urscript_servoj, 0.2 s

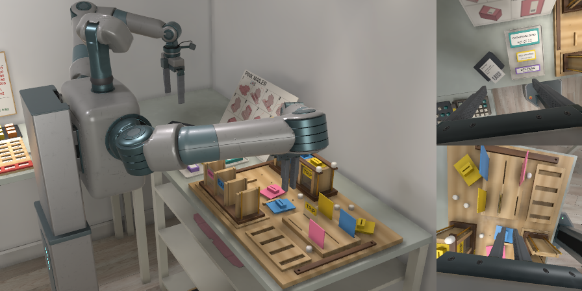R joints 104 39 -113 107 -83 74 -25, 582 -199 142, -1 1 -100, -100 0 1, 20. L joints -22 115 24 120 110 -79 38, 455 445 269, 0 0 -100, 0 -100 0, 128. Torso joints 702. Base. Camera -306 -1423 1040, 41 80 -45, 89 -46 -1
servoj([1.8224, 0.6732, -1.9677, 1.8711, -1.4403, 1.2850, -0.4336]) # right
rq_move(216) # right
servoj([-0.3795, 2.0047, 0.4127, 2.0910, 1.9225, -1.3714, 0.6556]) # left
rq_move(0) # left
set_torso([0.702])
set_base([0.000, 0.000, 0.0000])

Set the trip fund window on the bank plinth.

servoj([1.8115, 0.7303, -1.9886, 1.7678, -1.4430, 1.2879, -0.5903]) # right
servoj([-0.3786, 2.0055, 0.4131, 2.0904, 1.9238, -1.3730, 0.6553]) # left
set_torso([0.701])
set_base([0.000, 0.000, 0.0004])
